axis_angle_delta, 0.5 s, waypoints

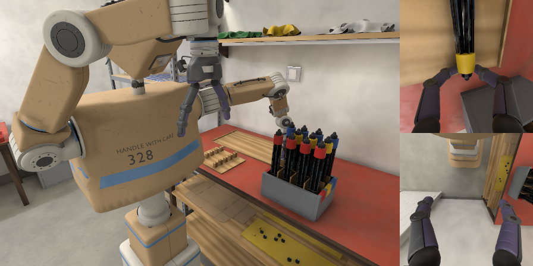R 283 32 1270, 0 0 -100, 0 100 0, 126, tips 0 -74 146, 0 74 147. L 220 695 838, 32 3 -95, 95 -2 32, 26, tips 0 21 145, 0 -21 146. Base. Camera 639 -304 1447, -69 61 -39, 67 74 -4

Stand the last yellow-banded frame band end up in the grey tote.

right position: 0.0 0.0 0.0
left position: 0.2 0.0 2.4; rotation: 0.03 1.00 0.00 11.0; gripper: 1.1; thumb: 0.0 -2.7 -1.3; index: 0.0 3.8 -2.1
base: 0.0 0.0 0.0
